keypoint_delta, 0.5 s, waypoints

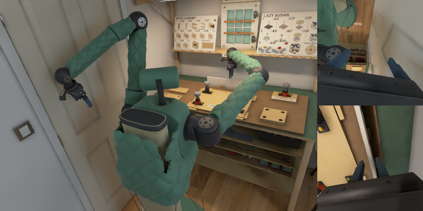R 523 842 1760, 0 100 0, 54 0 84, 34. L -518 565 1082, 7 94 34, -81 -15 57, 110. Base. Camera 991, -7 51 86, 99 14 0

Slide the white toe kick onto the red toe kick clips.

R499569500502499500502500500 L500500500 B500500500
